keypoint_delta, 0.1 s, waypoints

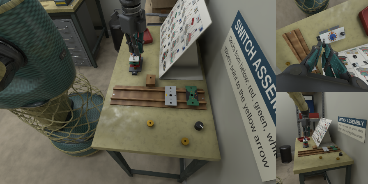R -41 387 510, 0 100 -2, 67 1 74, 11. Camera 521, -7 80 60, 100 8 0

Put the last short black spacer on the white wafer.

R498512500503501507498500500
